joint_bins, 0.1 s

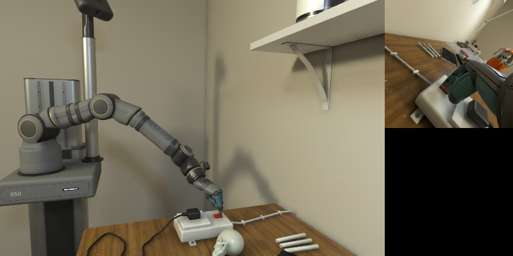R joints -67 65 2 63 -78 32 119, 378 565 54, 15 27 -95, 95 23 22, 0, tips 18 37 67, 14 41 105, 5 37 62. Torso joints 524. Camera 1027 275 390, -95 29 -11, 29 96 1

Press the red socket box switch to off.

128 129 128 127 128 128 128 0 128 128 128 128 128 128 128 128 128 128
